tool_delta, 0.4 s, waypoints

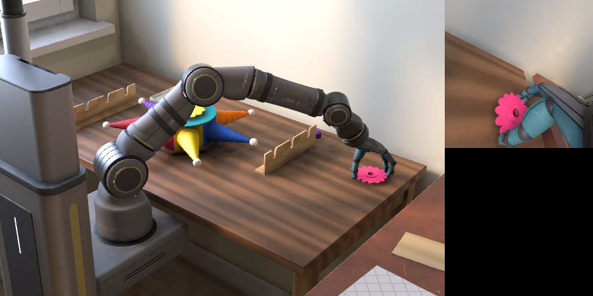R 371 833 1457, 1 100 0, 99 -1 17, 69, tips 12 1 104, 20 82 105, 5 83 105. Base. Camera 844, 0 46 89, 100 -1 0

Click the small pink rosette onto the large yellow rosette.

R504495477500500496485t501512501i500494501m500495500 B500500500
